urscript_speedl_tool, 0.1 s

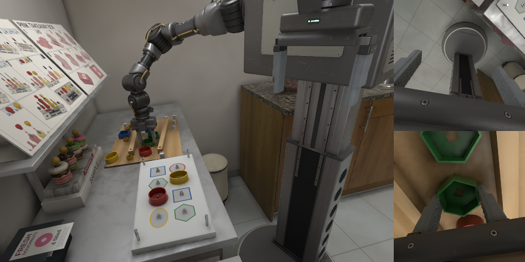R -278 472 899, 0 100 0, 100 0 -1, 54. L 185 111 350, 0 100 0, -61 0 79, 110. Base. Camera 506, -4 44 90, 100 8 0

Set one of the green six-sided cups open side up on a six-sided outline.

speedl(in_tool([0.000, -0.001, -0.060, 0.00, 0.00, 0.00]), a=5) # right
rq_move(139) # right
speedl(in_tool([0.000, 0.000, 0.000, 0.00, 0.00, 0.00]), a=5) # left
rq_move(0) # left
set_base([0.000, 0.000, 0.00])
